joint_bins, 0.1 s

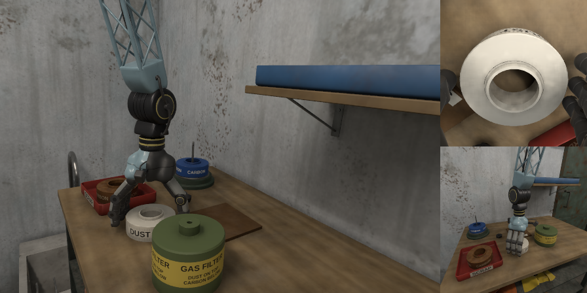R joints 11 45 10 118 -23 19 -119, 618 -27 35, -1 0 -100, -74 67 0, 137, tips 0 -82 176, 30 79 178, 0 79 178, -30 79 178. Torso joints 591. Camera 360 -614 379, 60 76 -24, 79 -61 6

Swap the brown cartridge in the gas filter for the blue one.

128 128 128 128 128 128 128 208 128 131 128 128 126 128 128 125 128 128 126 128 128
